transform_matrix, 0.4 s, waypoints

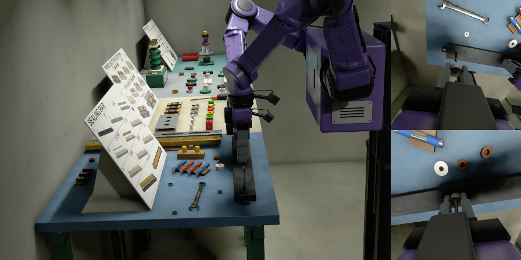R 348 8 35, 1 0 -100, 2 -100 0, 25. L 344 223 143, 0 -1 -100, 2 -100 1, 27. Base. Camera 346 1603 655, 9 -95 -31, -100 -7 -6
right matrix: 1.000 0.022 0.008 0.348 0.022 -1.000 -0.001 0.008 0.008 0.001 -1.000 0.035; gripper: 0.025
left matrix: 1.000 0.017 -0.001 0.344 0.017 -1.000 -0.006 0.223 -0.001 0.006 -1.000 0.143; gripper: 0.027
base: 0.000 0.000 0.000

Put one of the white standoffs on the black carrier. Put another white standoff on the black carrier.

right matrix: 1.000 0.023 -0.001 0.348 0.023 -1.000 0.000 0.008 -0.001 0.000 -1.000 0.034; gripper: 0.042
left matrix: 1.000 0.017 -0.001 0.344 0.017 -1.000 0.002 0.223 -0.001 -0.002 -1.000 0.143; gripper: 0.022
base: 0.000 0.000 0.002
